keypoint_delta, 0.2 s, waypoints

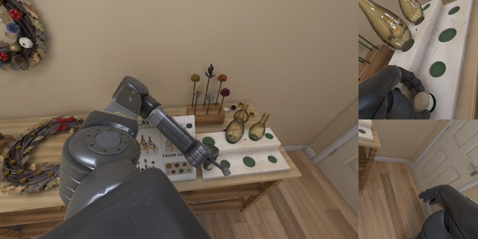R 514 397 -241, 0 100 0, 66 0 75, 96, tips 15 -12 123, 21 106 124, 4 106 125, -13 107 122, -28 104 102. L 137 628 336, 0 100 0, -62 0 -78, 34, tips 15 -20 124, 24 -68 126, 7 -69 126, -10 -41 64, -22 -39 58. Base. Head 53 46. Camera 1481, 0 72 70, 100 0 0

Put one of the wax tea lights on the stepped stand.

R500500500500500500500501500t500500500i500500500r500500500l500500500 L501506502509500511490500487t500497500i500502500m500502499r500500500l500500499 B500500500
